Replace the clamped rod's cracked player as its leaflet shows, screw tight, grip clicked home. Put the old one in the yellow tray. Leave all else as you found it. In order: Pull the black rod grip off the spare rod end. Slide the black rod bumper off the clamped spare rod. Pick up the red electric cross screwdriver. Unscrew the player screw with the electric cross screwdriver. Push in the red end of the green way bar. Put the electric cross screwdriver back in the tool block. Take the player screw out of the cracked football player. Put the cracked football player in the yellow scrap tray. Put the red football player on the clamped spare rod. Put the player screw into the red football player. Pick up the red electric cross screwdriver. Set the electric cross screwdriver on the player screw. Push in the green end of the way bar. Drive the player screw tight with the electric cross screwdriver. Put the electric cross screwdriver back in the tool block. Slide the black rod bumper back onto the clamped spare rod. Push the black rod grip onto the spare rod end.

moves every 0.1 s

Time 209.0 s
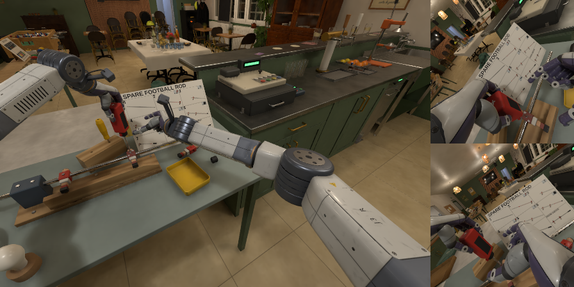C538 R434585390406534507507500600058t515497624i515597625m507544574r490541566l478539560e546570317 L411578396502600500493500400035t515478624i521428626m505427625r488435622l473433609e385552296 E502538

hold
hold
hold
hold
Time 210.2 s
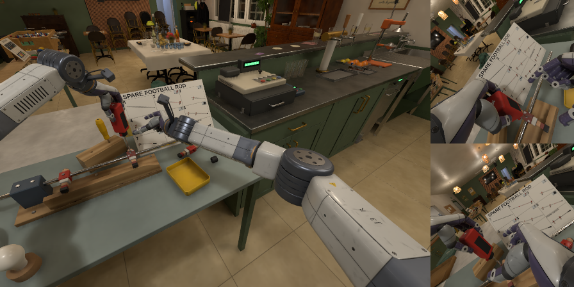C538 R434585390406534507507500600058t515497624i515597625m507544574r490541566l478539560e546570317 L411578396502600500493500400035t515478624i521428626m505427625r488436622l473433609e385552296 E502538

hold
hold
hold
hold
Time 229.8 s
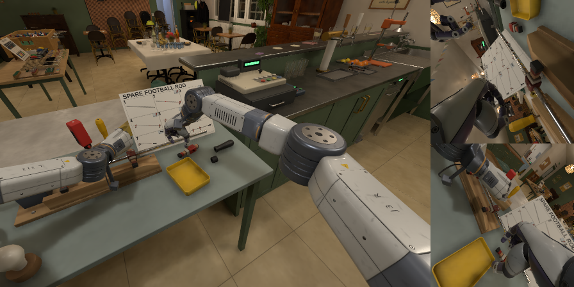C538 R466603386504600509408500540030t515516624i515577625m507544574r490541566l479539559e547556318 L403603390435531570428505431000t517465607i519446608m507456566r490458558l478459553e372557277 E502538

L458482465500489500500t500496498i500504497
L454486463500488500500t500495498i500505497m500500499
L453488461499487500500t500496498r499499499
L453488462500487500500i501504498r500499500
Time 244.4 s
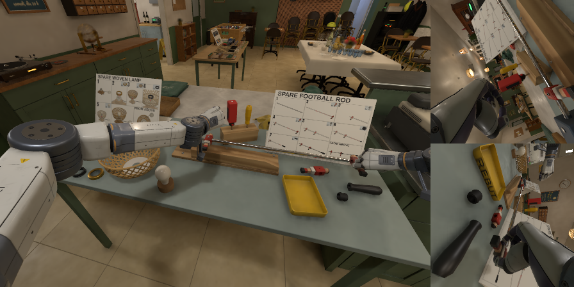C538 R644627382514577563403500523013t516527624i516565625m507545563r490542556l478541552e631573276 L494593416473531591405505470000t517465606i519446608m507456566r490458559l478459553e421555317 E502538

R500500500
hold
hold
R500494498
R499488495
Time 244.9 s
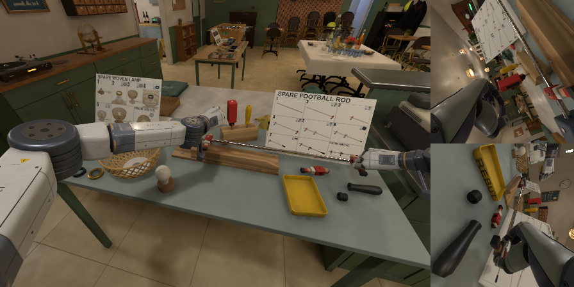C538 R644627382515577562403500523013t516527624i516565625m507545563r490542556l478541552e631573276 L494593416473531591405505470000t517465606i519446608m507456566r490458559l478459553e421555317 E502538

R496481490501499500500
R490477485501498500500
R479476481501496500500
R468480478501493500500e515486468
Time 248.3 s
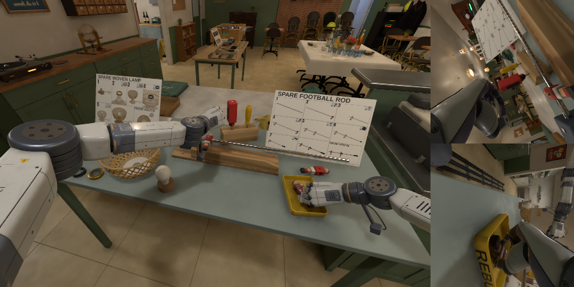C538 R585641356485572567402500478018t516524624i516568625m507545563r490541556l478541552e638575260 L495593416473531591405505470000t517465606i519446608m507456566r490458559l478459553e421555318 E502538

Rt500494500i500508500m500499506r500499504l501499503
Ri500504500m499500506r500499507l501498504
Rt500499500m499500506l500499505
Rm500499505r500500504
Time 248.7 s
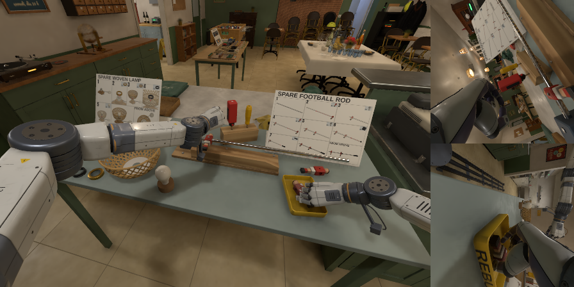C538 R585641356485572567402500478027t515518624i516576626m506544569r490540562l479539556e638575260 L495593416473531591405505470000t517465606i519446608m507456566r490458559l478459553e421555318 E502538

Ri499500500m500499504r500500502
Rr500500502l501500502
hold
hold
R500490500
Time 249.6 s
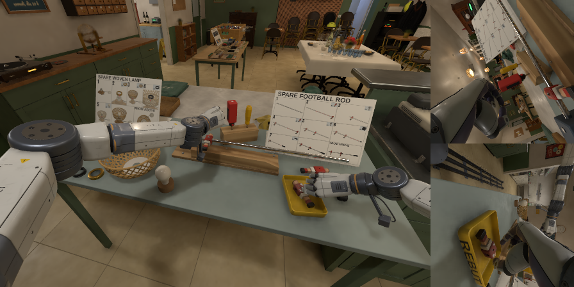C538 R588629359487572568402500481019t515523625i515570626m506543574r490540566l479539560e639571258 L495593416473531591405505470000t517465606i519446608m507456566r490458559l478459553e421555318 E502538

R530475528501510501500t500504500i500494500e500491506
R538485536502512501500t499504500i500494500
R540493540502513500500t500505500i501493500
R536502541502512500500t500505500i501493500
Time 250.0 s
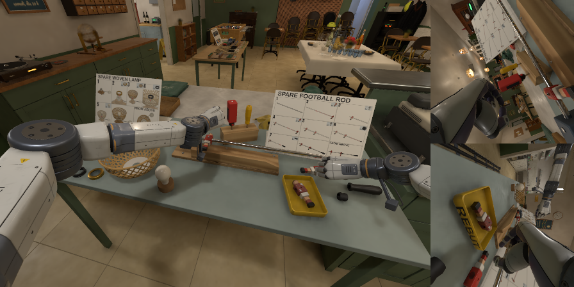C538 R602624372497570571400499497009t515528625i516562626m506543574r490540566l479539560e638570262 L495593416473531591405505470000t517465606i519446608m507456566r490458559l478459553e421555318 E502538

R529508540502509499500t500505500i501493500
R518515537501506499500t500505500i501493500
R510518532501503499500t500505500i501493500
R504517523t500505500i501494499
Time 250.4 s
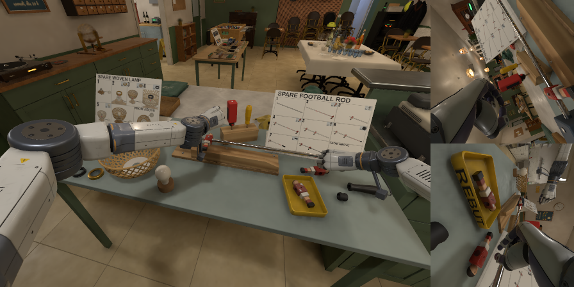C538 R609629386502570572400500504000t515534625i517554626m506543574r490540566l479539560e632576273 L495593416473531591405505470000t517465606i519446608m507456566r490458559l478459553e421555317 E502538

R502512514t500505500i500496499
R501505507t500505500
Rt500506500
hold
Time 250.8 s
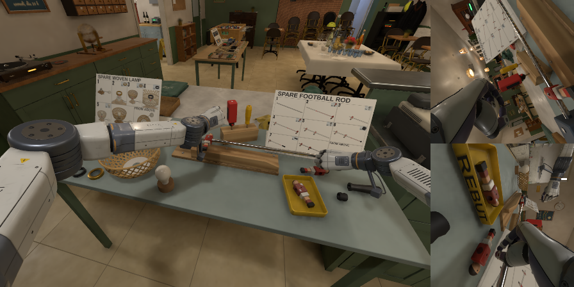C538 R609631389503569572400500504000t515539625i517552626m506543574r490540566l479539560e629578277 L495593416473531591405505470000t517465606i519446608m507456566r490458559l478459553e421555318 E502538

Rt500506498i501494498m500500499l500500499
Rm500500497r500500497l500500497
hold
Rm500500497r500500497l501500497
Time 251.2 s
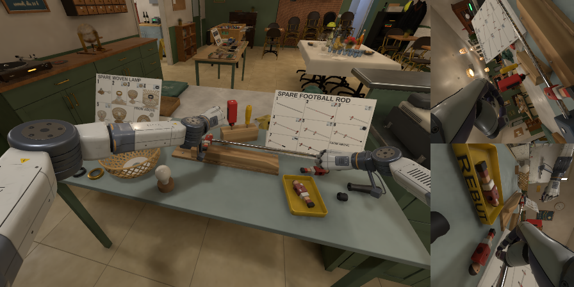C538 R609631389503569572400500504000t515540624i517551625m506543571r490540563l479539557e629578277 L495593416473531591405505470000t517465606i519446608m507456566r490458559l478459553e421555318 E502538

Rm500500497r500501498l500501498
Rr500501498
R500501501i501496499l500501499
R500503503
R500507507t500504498r500500499
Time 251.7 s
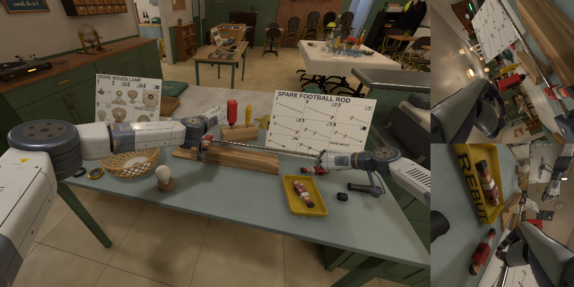C538 R609632389503569572400500504000t515540624i517551626m506543569r490541561l479540555e628578278 L495593416473531591405505470000t517465606i519446608m507456566r490458559l478459553e421555318 E502538

R501511511
R500513514
R501512514
R501510511
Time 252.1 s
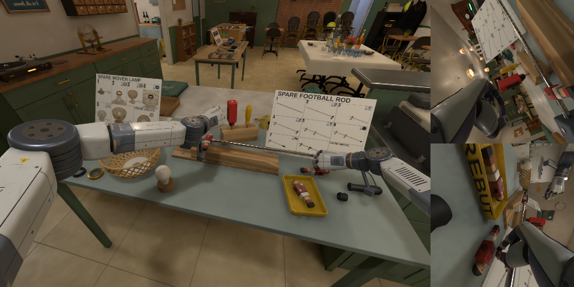C538 R609636394502569572400500504000t515539624i517550625m506543569r490541561l479540555e623581283 L495593416473531591405505470000t517465606i519446608m507456566r490458559l478459553e421555317 E502538

R501507508
R501506505
R501505503t501507498i501494498
R501504500499500500500t501510497i501491497m500501498r500501499l500500499
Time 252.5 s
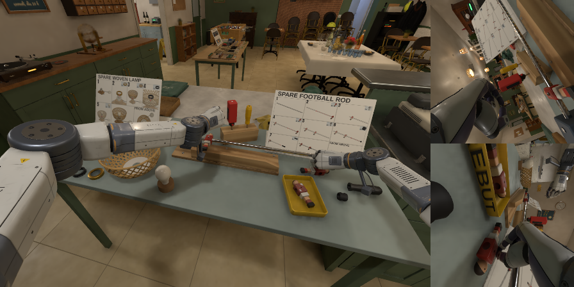C538 R610638396502569572400500504000t515539624i517550625m506543569r490541560l479540555e620583287 L495593416473531591405505470000t517465606i519446608m507456566r490458559l478459553e421555318 E502538

R503503497498500500500t501512496i501489496m500500497r500501498l500501498e502495500
R505502492495500500500t501514495i502488495r500501497
R508501487492500500500t502516495i503486494m500500497l500501498
R508501483491500501500t502517494i503484493r499501498l500501498
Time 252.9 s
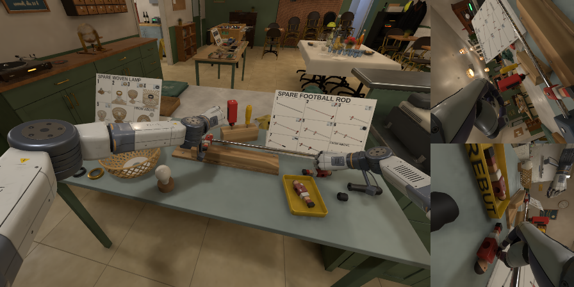C538 R611638394502573568400500504000t514540624i517550625m506544566r490542558l478541553e622580286 L495593416473531591405505470000t517465606i519446608m507456566r490458559l478459553e422555318 E502538

R509501482491500501500t502518494m500501498r499501498
R508500484492500501500i503483493m500501498
R506500488493500500500
R503500493t503517493
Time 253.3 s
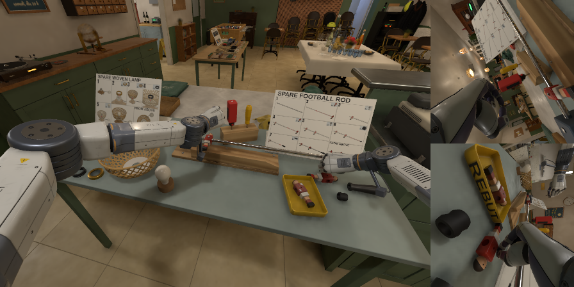C538 R614639387502580560400500504000t514541624i518549625m506545563r489543556l478542551e624578284 L495593416473531591405505470000t517465606i519446608m507456566r490458559l478459553e421555318 E502538

R501500497498500500500t502504499i500499499m500500502r500499501l501499501
Rt501501500i499502501m500499506r500498505l501498504
Rm500499508r500498506l501498505
Rm500499507r500499506l500498505
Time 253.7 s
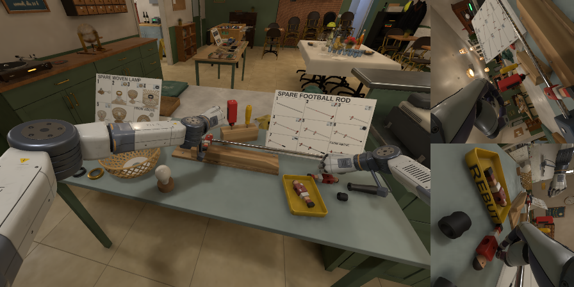C538 R614639387502581559400500504000t514539625i517551625m506544570r490541561l479540556e624578284 L494593416473531591405505470000t517465606i519446608m507456566r490458559l478459553e421555318 E502538

Rt501505498i501498499l500499503
Rt501506498
Rt501505498
Rt501503499i500501500
Rm500500501r500500501l501500501
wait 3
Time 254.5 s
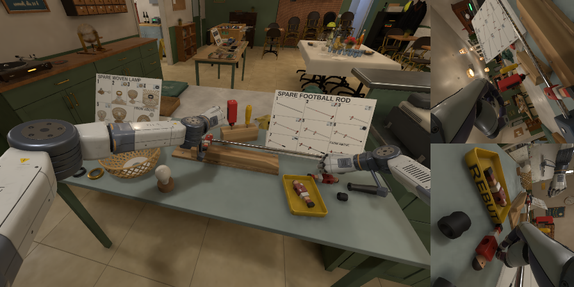C538 R614639387502581559400499504000t514538625i518550625m506543573r490541565l479539559e624578284 L495593416473531591405505470000t517465606i519446608m507456566r490458559l478459553e421555318 E502538

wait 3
R500497499
R499492498t500503499i500502500
R498486494500501500500t500497500i499508502r500500501
R497481490500503500500t500485500i498520502m500500501l500500501
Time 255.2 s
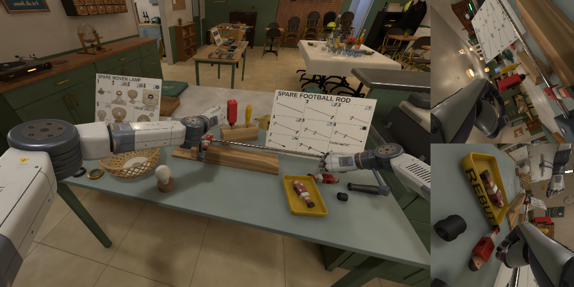C538 R614635385502581559400500504000t514537625i517552626m506543573r490541565l479539559e626577282 L495593416473531591405505470000t517465606i519446608m507456566r490458559l478459553e421555317 E502538

R496481487500507499500t500478500i498522501
R494483488500511499500i498524499m500500501
R494489491500515499500i499513498
R495494495501518500500i499506499
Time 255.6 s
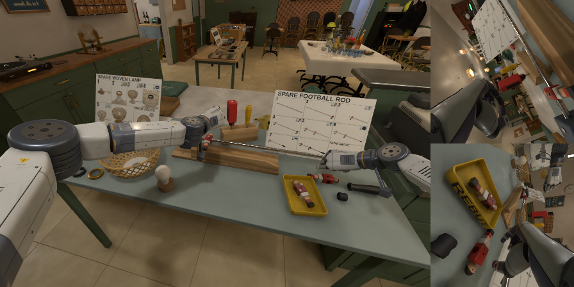C538 R612630381513581558402501520029t514517625i515577626m506543574r490541566l479539560e633572273 L495593416473531591405505470000t517465606i519446608m507456566r490458559l478459553e421555318 E502538

R496498498501520500500t501499500e509485487
R496499499501521499500
R496499499501522499500t501501500
R495500498501522499500i500499500
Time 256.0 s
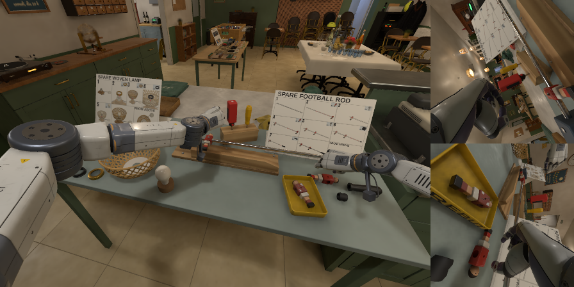C538 R612630380529580553411502546029t515516625i515578626m506543574r490541566l479539560e636566270 L494593416473531591405505470000t517465606i519446608m507456566r490458559l478459553e421555318 E502538

R496499499501521500500e501495500
R496499500500520500500i500499500e500502499
R497500500500521500500
R497499500501522499500
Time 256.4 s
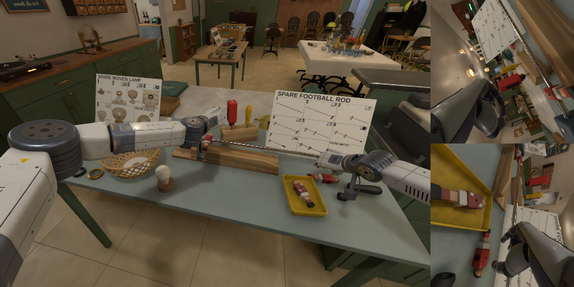C538 R610629380542580543427502568028t515517625i515577626m506543574r490541566l479539560e636565270 L495593416473531591405505470000t517465606i519446608m507456566r490458559l478459553e421555318 E502538

R497498501501522499500
R497498501501522499500
R497499501501522499500
R497499500501522499500
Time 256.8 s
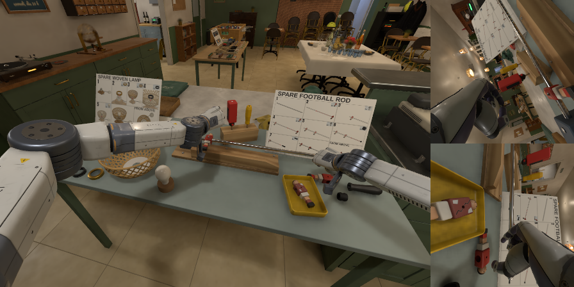C538 R610629379554578530449501586028t515517625i515577626m506543574r490541566l479539560e634569273 L495593416473531591405505470000t517465606i519446608m507456566r490458559l478459553e421555318 E502538

R498500500501522499500
R498499500501521499500
R497500501500521499500
R497499501500522499500
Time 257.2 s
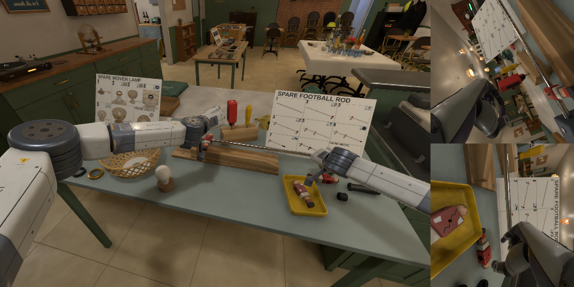C538 R609628379561578515475501597028t515517625i515577626m506543574r490541566l479539560e630573278 L495593416473531591405505470000t517465606i519446608m507456566r490458559l478459553e421555318 E502538

R497499501500522499500
R498499500501521498500e484504521
R498502501500520498500
R498503502500519498500
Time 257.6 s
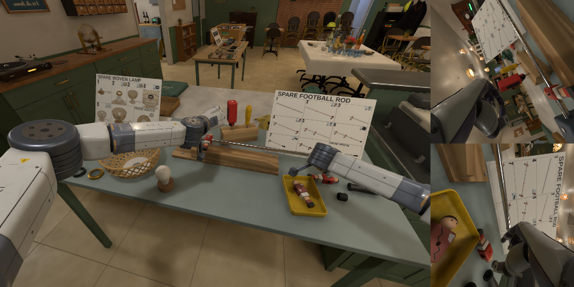C538 R609628378564577500499500600028t515517625i515577626m506543574r490541566l479539560e624575286 L495593416473531591405505470000t517465606i519446608m507456566r490458559l478459553e421555318 E502538

R499507503500516499500
R500510503501511499500
R501511503500506500500
R501510502500503500500
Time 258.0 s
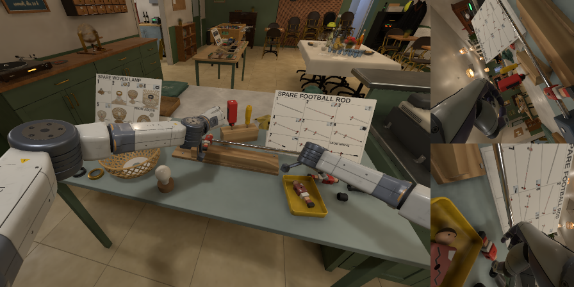C538 R609632379563577489516500599028t515517625i515577626m506543574r490541566l479539560e618578291 L495593416473531591405505470000t517465606i519446608m507456566r490458559l478459553e421555317 E502538

hold
R500503501
hold
hold
hold
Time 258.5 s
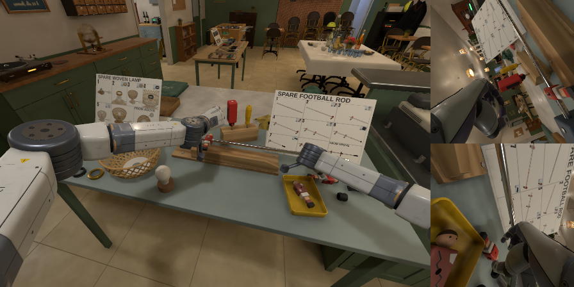C538 R609633380564576489517500599028t515517625i515577626m506543574r490541566l479539560e617579291 L495593416473531591405505470000t517465606i519446608m507456566r490458559l478459553e421555318 E502538

R500505501
R500511502
R500518503
R500521503
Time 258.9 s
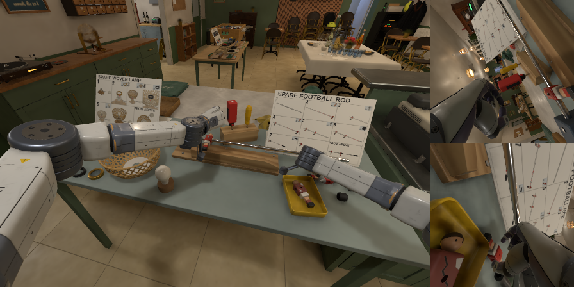C538 R609638380564576489517500599028t515517625i515577626m506543574r490541566l479539560e616580292 L495593416473531591405505470000t517465606i519446608m507456566r490458559l478459553e421555318 E502538

R500519503
R500513502
R500506501
hold
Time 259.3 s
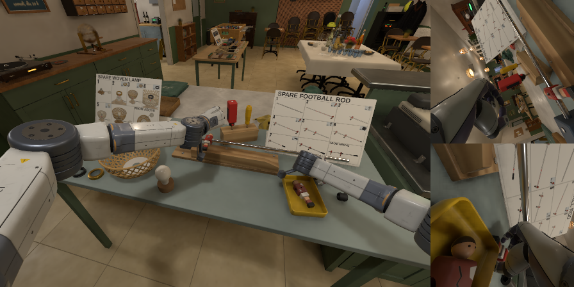C538 R609642381564576489517500599028t515517625i515577626m506543574r490541566l479539560e614583292 L495593416473531591405505470000t517465606i519446608m507456566r490458559l478459553e421555318 E502538

hold
Rt500505500i500494500
hold
Rt500505500i500494500
Rt500505500i500494500
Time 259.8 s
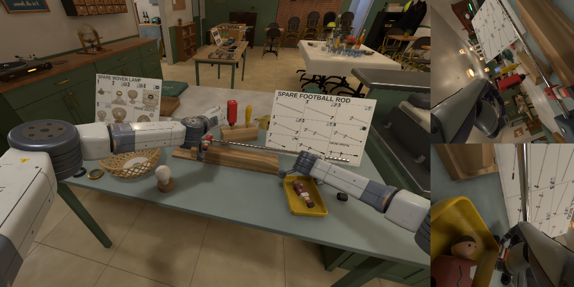C538 R609642381564576489517500599021t515521625i515571626m506543574r490541566l479539560e614583292 L495593416473531591405505470000t517465606i519446608m507456566r490458559l478459553e421555318 E502538

Rt500505500i500494500
Rt500505500i500494500
Rt500505500i500494500
Rt500503500i500499500
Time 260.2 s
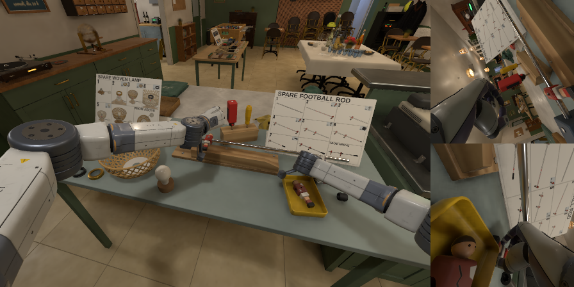C538 R609642381564576489517500599013t515527625i515566626m506543574r490541566l478539559e614583292 L495593416473531591405505470000t517465606i519446608m507456566r490458559l478459553e421555318 E502538

Rt500507498i501492498l500500499
Rt501513496i502486495m500500497r500500497l501500497
Rt502518495i503481494
Rm500500497r500500497
Rt501518495m500500497r500500497l501500497
Rm500500497
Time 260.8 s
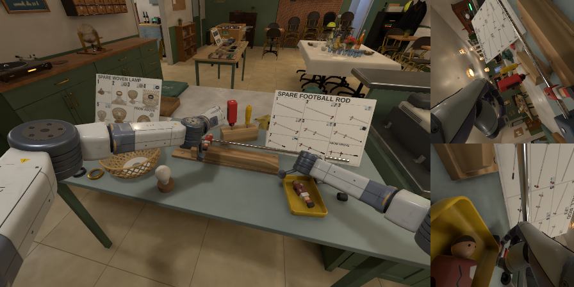C538 R609642381564576489517500599012t515527624i515565626m506544570r490540561l479539555e614583292 L495593416473531591405505470000t517465606i519446608m507456566r490458559l478459553e421555318 E502538

Rm500500497r500500497
Rm500500497r500501497l500500498
R500497500
R500491501m500500497r500501497l500501498
R500479501
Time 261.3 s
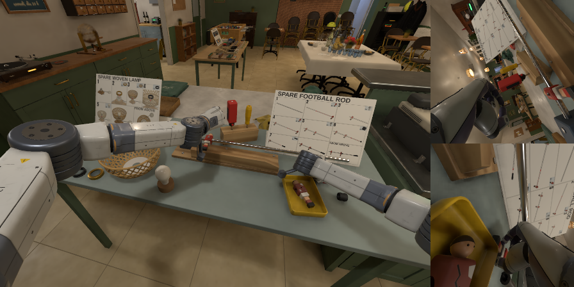C538 R609641381564576489517500599012t515527624i516565626m506544566r490541558l479539553e614583292 L495593416473531591405505470000t517465606i519446608m507456566r490458559l478459553e421555317 E502538

R500466501e508482500
R500456500500499500500m500501498r500501499l500501499
R502452499500497500500
R505457499500494500500
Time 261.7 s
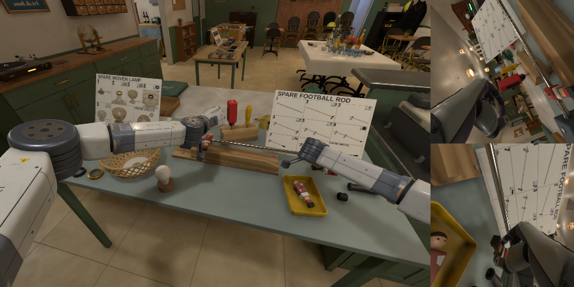C538 R609627381564576490515500599012t515527624i516565626m506544563r490542557l478541551e618576292 L495593416473531591405505470000t517465606i519446608m507456566r490458559l478459553e421555318 E502538

R509467498500490500500
R512480498500485500500
R516491497500481500500
R518497497500479500500
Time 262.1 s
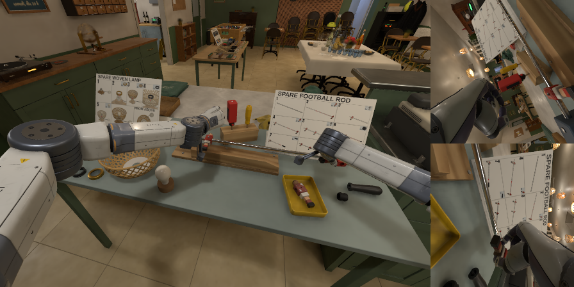C538 R613617381564576502498500600012t515527624i516565626m506545563r490542556l478541551e625571285 L495593416473531591405505470000t517465606i519446608m507456566r490458559l478459553e421555317 E502538

R519500497500478499500
R518500497500478500500
R519499497501478500500
R519499498501478500500
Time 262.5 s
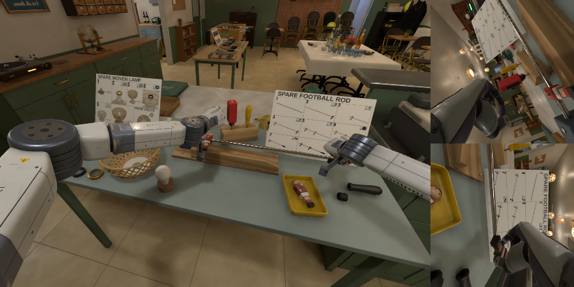C538 R620617381562576520469500595012t515527624i516565626m506545563r490542556l478541551e633568274 L495593416473531591405505470000t517465606i519446608m507456566r490458559l478459553e421555317 E502538

R520500498501478500500
R520500497500478500500
R520499497500478500500
R519499498500479500500
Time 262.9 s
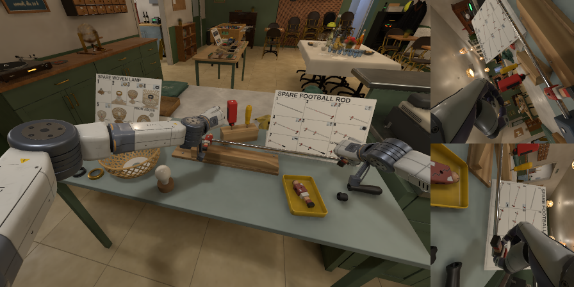C538 R626617381555576535446500584012t515527624i516565626m506545563r490542556l478541551e637565266 L494593416473531591405505470000t517465606i519446608m507456566r490458559l478459553e421555318 E502538

R518500498500479500500
R518500498501480499500
R518499498501480499500
R518499498500481499500
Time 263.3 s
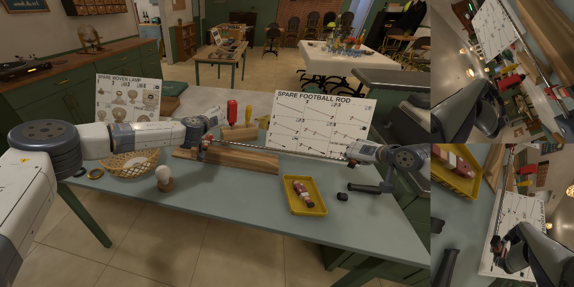C538 R634617380543575551424500565012t515527624i516565626m506545563r490542556l478541551e639563262 L495593416473531591405505470000t517465606i519446608m507456566r490458559l478459553e421555318 E502538

R518499499500479500500
R518500500500478500500
R519500500501478500500
R518502500501479500500e491509518
